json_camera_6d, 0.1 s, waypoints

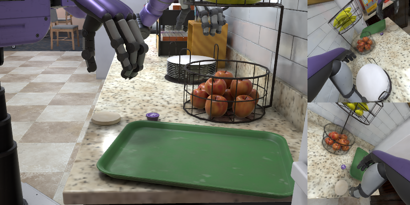R -118 -102 958, -3 95 30, 93 14 -35, 103, tips 26 18 218, 37 145 219, 7 149 219, -22 149 213, -48 167 187. L 168 -311 1493, -1 95 31, -43 -28 86, 168, tips 25 43 201, 37 -206 201, 7 -207 202, -22 -208 196, -49 -203 164. Camera 382, 1 -95 -32
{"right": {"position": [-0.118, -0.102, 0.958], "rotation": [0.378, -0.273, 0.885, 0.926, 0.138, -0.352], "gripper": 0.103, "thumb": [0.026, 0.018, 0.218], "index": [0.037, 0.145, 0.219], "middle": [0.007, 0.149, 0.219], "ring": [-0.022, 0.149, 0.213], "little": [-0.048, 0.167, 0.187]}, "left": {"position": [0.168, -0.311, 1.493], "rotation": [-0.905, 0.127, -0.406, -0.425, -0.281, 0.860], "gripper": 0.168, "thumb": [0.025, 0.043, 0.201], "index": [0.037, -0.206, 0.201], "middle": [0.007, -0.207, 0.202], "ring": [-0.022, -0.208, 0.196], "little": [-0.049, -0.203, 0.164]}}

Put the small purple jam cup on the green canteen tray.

{"right": {"position": [-0.099, -0.087, 0.971], "rotation": [0.313, -0.290, 0.905, 0.950, 0.095, -0.298], "gripper": 0.085, "thumb": [0.026, 0.027, 0.218], "index": [0.037, 0.133, 0.219], "middle": [0.007, 0.137, 0.219], "ring": [-0.022, 0.137, 0.213], "little": [-0.048, 0.160, 0.190]}, "left": {"position": [0.168, -0.288, 1.496], "rotation": [-0.944, 0.093, -0.316, -0.329, -0.286, 0.900], "gripper": 0.168, "thumb": [0.026, 0.043, 0.201], "index": [0.037, -0.206, 0.201], "middle": [0.007, -0.206, 0.203], "ring": [-0.022, -0.208, 0.196], "little": [-0.049, -0.204, 0.163]}}
